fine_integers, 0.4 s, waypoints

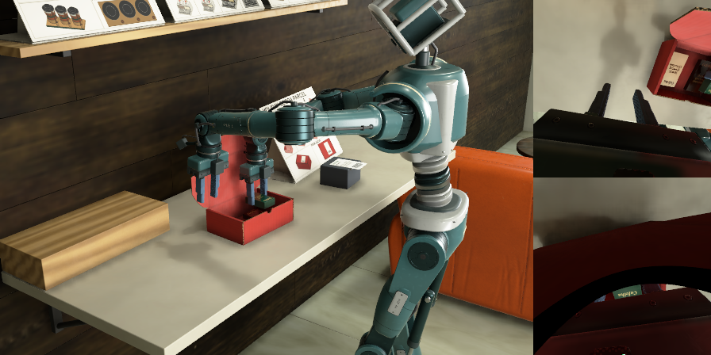R 491 106 75, 0 -1 -100, -28 -96 1, 48. L 511 382 183, 9 -3 -100, -29 -96 0, 40. Base. Camera -312 1803 830, 39 -86 -34, -91 -41 -1
49140,10611,7471,31028,-4431,-59,4846,51121,38247,18330,30876,-4549,1524,4048,0,0,0

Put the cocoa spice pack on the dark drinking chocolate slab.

49093,10694,3756,31105,-4427,-109,6346,51109,38246,18345,30875,-4549,1528,4048,4,10,0
